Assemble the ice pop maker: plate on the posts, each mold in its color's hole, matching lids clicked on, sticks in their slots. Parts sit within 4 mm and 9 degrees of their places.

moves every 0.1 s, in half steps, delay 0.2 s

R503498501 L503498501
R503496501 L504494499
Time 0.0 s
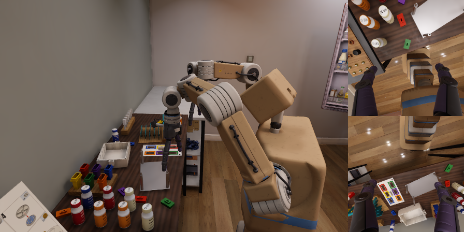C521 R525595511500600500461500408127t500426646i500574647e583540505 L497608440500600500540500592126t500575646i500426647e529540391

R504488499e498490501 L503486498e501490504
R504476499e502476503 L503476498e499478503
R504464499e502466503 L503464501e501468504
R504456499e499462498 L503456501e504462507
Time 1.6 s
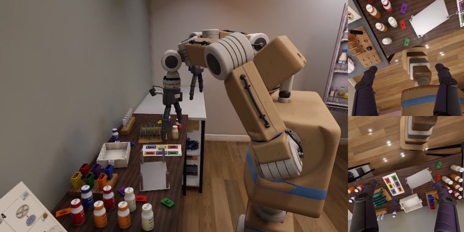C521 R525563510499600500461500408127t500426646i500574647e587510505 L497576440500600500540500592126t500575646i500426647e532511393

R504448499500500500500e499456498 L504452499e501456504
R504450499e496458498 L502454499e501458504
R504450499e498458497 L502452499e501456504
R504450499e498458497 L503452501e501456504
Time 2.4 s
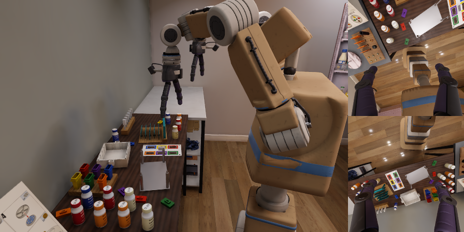C521 R526542510498600500461500408127t500426646i500574647e588490504 L497557440500600500540500592126t500575646i500426647e533491393

Re496496498
hold
hold
R504496499500500500500
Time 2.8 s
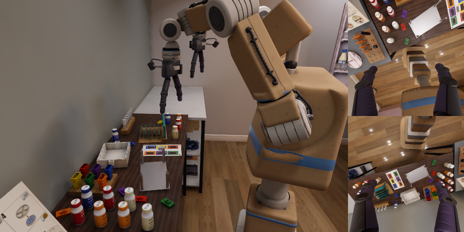C521 R526540510498600501461500408127t500426646i500574647e587485505 L497554440500600500540500592126t500575646i500426647e533486392

hold
B501499498
B505497492
B512494483
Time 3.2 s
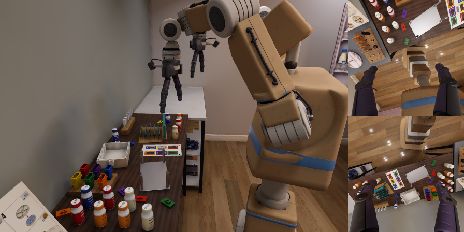C521 R526539510498600501461500408127t500426646i500574647e587486505 L497554440500600500540500592126t500575646i500426647e533486393

B520490472
B526486462
B532482454
R505498504 B536480448
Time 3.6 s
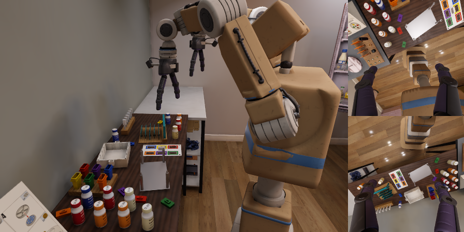C521 R526539519498600501455500411127t500426646i500574647e586486509 L493554451500600500545500589126t500575646i500426647e527486400

B539478443
B540477441
B541476439
B541477440
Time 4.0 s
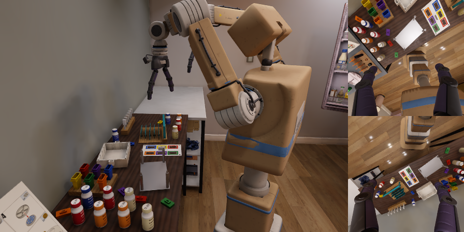C521 R528540545498600501442500419127t500426646i500574647e587486524 L485554482500600500559500581126t500575646i500426647e512486425

B537479445
B535480449
B530483457
B523487466
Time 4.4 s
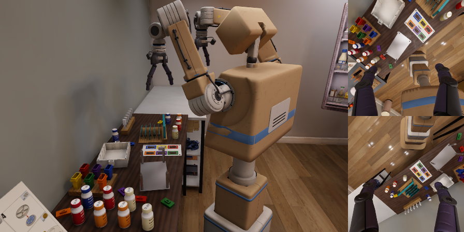C521 R536540571498600501429500430127t500426646i500574647e591485540 L483554517500600500572500570126t500575646i500426647e500486456

B517491475
B510495486
hold
hold
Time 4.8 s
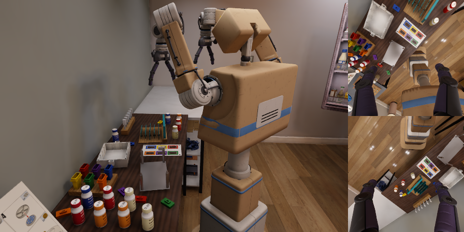C521 R543539585498600502423500437127t500426646i500574647e595485550 L485554536500600500578500563126t500575646i500426647e495486475

hold
hold
hold
hold
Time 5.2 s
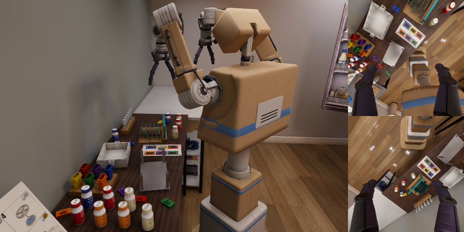C521 R543539584498600502422500437127t500426646i500574647e595485551 L485554536500600500578500563126t500575646i500426647e494486477

hold
hold
L501522509500494500500t500496500i500505500
L497550524500486500500t500488500i500512500
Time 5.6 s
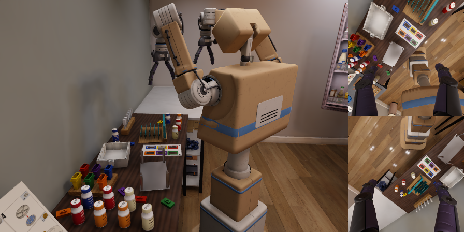C521 R543539585498600502422500437127t500426646i500574647e594486551 L484554536500600500578500563126t500575646i500426647e494486477

L493574536500480500500t500488500i500512500
L493586543500474500500t500490500i500511500
L494592545501472502500t500493500i500511500
L494594545503474501500t500495500i500511500
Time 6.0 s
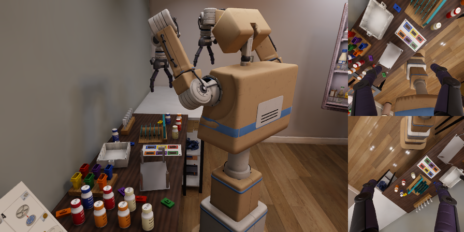C521 R543539585498600502422500437127t500426646i500574647e594486551 L483569543500600499568500573105t500561646i500440647e488493486

L495596539503474501500t500495500i500511500
L495598535501472502500t500494500i500511500
L496600529501472502500t500493500i500511500
L497600524503474501500t500492500i500511500
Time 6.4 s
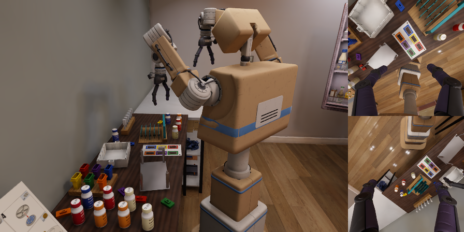C521 R543539585498600502422500437127t500426646i500574647e594485551 L481587551500600499555501584087t500555646i500451647e484503494

L498604518503474501500t500492500i500512500
L498602516503472501500t500492500i500512500
L499604513501472502500t500492500i500512500
L499606510501474502500t500492500i500512500
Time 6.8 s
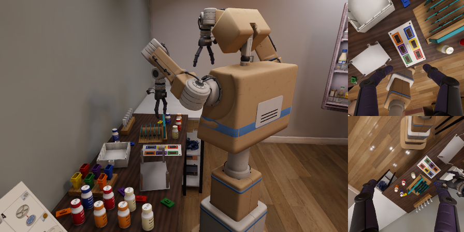C521 R543539585498600502422500437127t500426646i500574647e594485551 L480610557500600499537500593064t500545646i500465647e480517503

L500606507501474502500t500489500i500506500
L501606504503472501500t500488500i500505500e496590519
L501602502503474501500t500487500e503592515
L500598500501476502500t500497499i500507498e512594514
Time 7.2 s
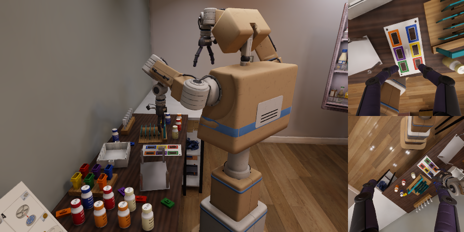C521 R543539585498600502422500437127t500426646i500574647e594485551 L480633559500600499518501598041t500534647i500476647e479534509

L502582499501480502500t500489496i500519493e516580509
L502560496501486502500t500494498i500506498
L503532498t500487497i500512496
L502508499503498501500t500502502i500489504
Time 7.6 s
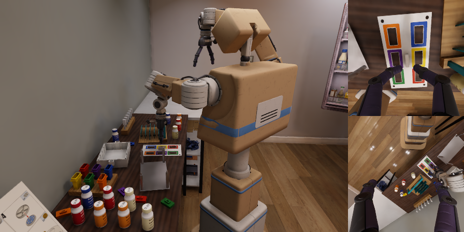C521 R543539585498600502422500437127t500426646i500574647e594485551 L480652560500600499501501600017t500521644i500488643e480552512

hold
L501496497500500500500
hold
hold
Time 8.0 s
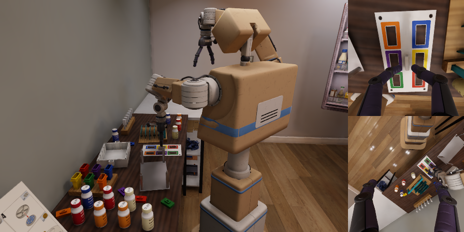C521 R543539585498600502422500437127t500426646i500574647e594485551 L480655560500600500500500600023t500521646i500482646e480556512

hold
hold
L502494496
L504494495
hold
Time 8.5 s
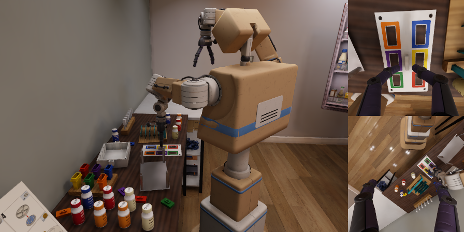C521 R543539585498600502422500437127t500426646i500574647e594485551 L480655560500600500500500600026t500522646i500479647e481556512

L502496496
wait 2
L500508500t500495500i500506500
L498518504502500499500
L499522503t500495500i500506500
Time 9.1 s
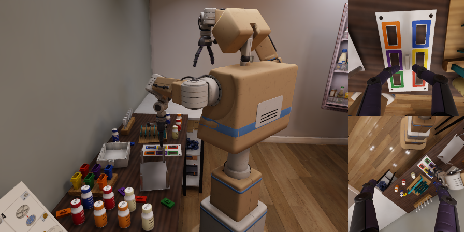C521 R543539585498600502422500437127t500426646i500574647e594485551 L480654560500600500500500600026t500522646i500479647e481555512

L500522500t500495500i500506500
L502520496t500495500i500506500
L502516496t500495500i500506499e514528503
L502508496t500495500i500501499e510522501
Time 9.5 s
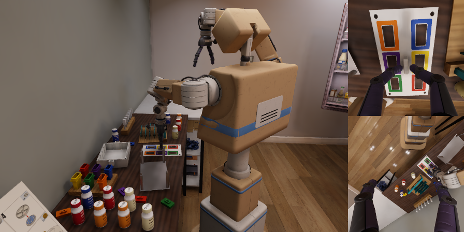C521 R543539585498600502422500437127t500426646i500574647e594485551 L479659561500600500500500600013t500515646i500486647e483560513

Lt500494497i500512495e507514503
Lt500487493i500523489
Lt500481489i500532482
Li500531483
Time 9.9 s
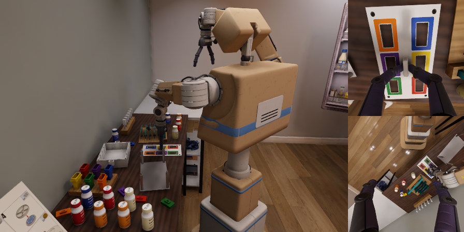C521 R543539585498600502422500437127t500426646i500574647e594485551 L479661561500600501500499600007t500511646i500488646e484563513

L501496494i500530483
L501472494i500529484
L499442496500502500500
L501422494500514500500
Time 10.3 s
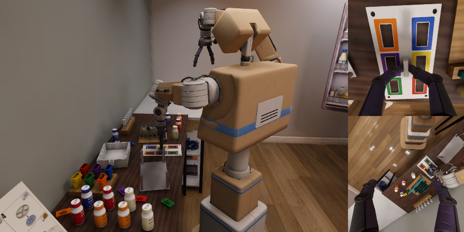C521 R543539585498600502422500437127t500426646i500574647e594486551 L479661560500600500500500600005t500511645i500490646e484563513

L502420489500528500500
L502420484500536500500
L500422478497538499500
L499426467497538499500
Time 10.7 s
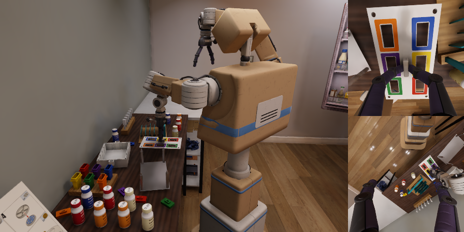C521 R543539585498600502422500437127t500426646i500574647e594485551 L479646560500600501514499599005t500511645i500490646e478552511

L496432455500538500500
L494440441500540500500
L494452434499538498500
L494468427499538498500
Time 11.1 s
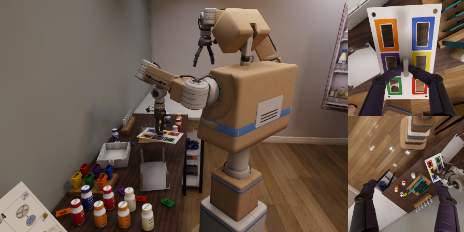C521 R543539585498600502422500437127t500426646i500574647e594485551 L478631552500600501541499591005t500511645i500490646e471538505

L494478422497538499500e464468447
L493488418498540501500e466476446
L495494417497538499500e468482445
L494498420499538498500
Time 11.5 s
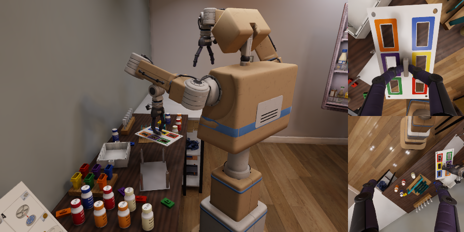C521 R543539585498600502422500437127t500426646i500574647e594485551 L477625537500600500565500576005t500511645i500490646e462530493

L494498422500538500500
L494502420498538501500
L494502420497538499500
L495506421497538499500
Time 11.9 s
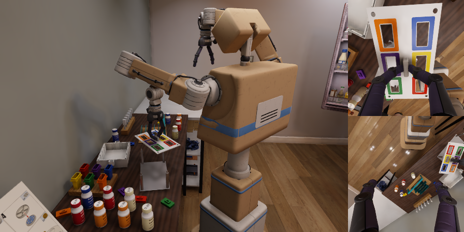C521 R543539584499600502422500437127t500426646i500574647e594485551 L475625520500600501584500555005t500511645i500490646e455527480

L494510422500538500500e474524436
L496516430500536500500e477530441
L497524442498532501500e480534453
L498532458498526501500e484544470
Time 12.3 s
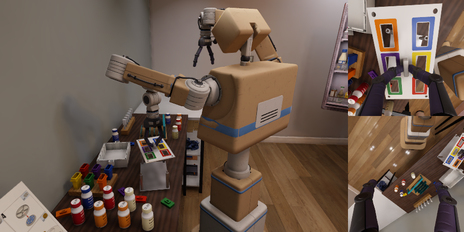C521 R543539584498600502422500437127t500426646i500574647e594485551 L473628503500600501596499529005t500511645i500490646e450529466

L500532478498518501500
L502520492
hold
L504496499500500500500
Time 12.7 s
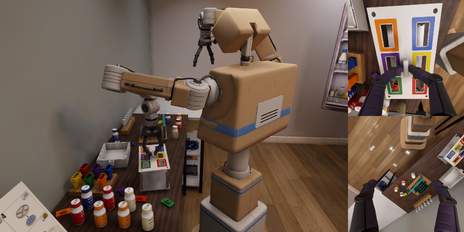C521 R542539584499600502422500437127t500426646i500574647e594485552 L472635495500600500599500512005t500511645i500490646e446537459

hold
hold
L503500501501500502500
L504504502501500504500
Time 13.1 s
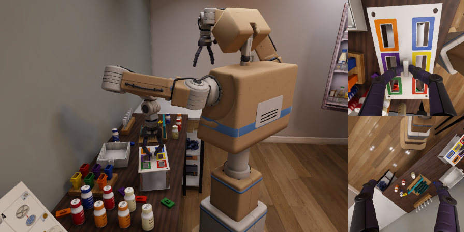C521 R543539584499600502422500437127t500426646i500574647e594485552 L473635495500600500599500512005t500511645i500490646e446537459

L506508501
L506510501
L503508501
L502508499
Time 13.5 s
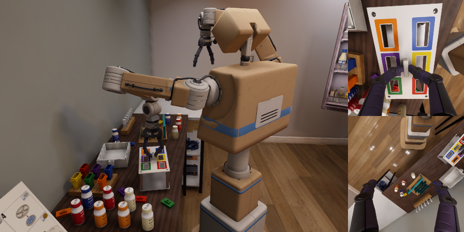C521 R543539585499600502422500437127t500426646i500574647e594485552 L473637496498600500599502512005t500511645i500490646e446538461

L503508498
L503506498
L503502501
hold
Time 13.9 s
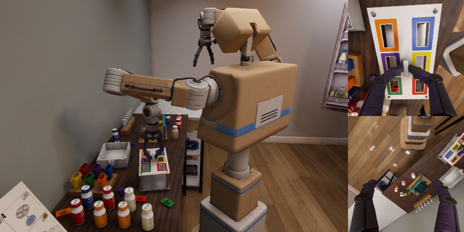C521 R542539584499600502422500437127t500426646i500574647e594485552 L473640496498600500599502512005t500511645i500490646e446540461

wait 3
Lt500486493i500523489
Lt500495498i500508497
Lt500501500i500499500
L503492501t500503500i500497500
L502468499t500505500i500495500
L499446498500496500500t500518500i500482500
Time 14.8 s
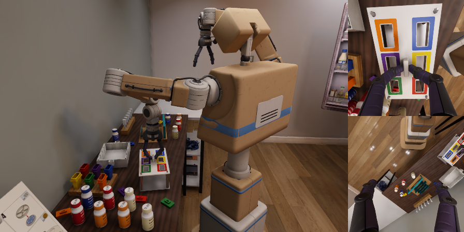C521 R543539584499600502422500437127t500426646i500574647e594485552 L473640496498600500599502512007t500512645i500489646e446541462

L485448496500486500500t500524500i500475500
L469464494500478500500t500519500i500480500
L449478493500470500500t500509500
L436484490499464498500
